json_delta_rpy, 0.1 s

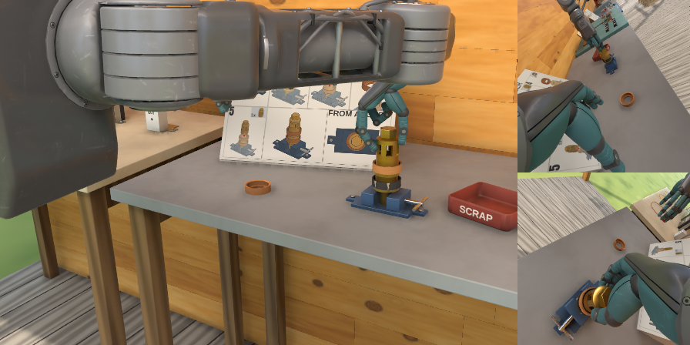R 648 -241 137, 8 -24 -97, -23 94 -25, 36, tips 17 22 124, 24 73 125, 7 72 125, -10 43 56. L 612 191 169, 0 -1 -100, -29 96 -1, 96, tips 15 12 123, 21 -106 124, 4 -106 125, -13 -107 122. Base. Camera -390 -657 483, 77 53 -34, 56 -83 -4

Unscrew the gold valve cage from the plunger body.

{"right": {"position": {"x": -0.2, "y": 0.4, "z": -0.2}, "rotation": {"roll": 0.0, "pitch": 0.0, "yaw": 12.0}, "grip": 0.21, "middle": {"middle_x": -0.1, "middle_y": 1.0, "middle_z": 0.1}}}
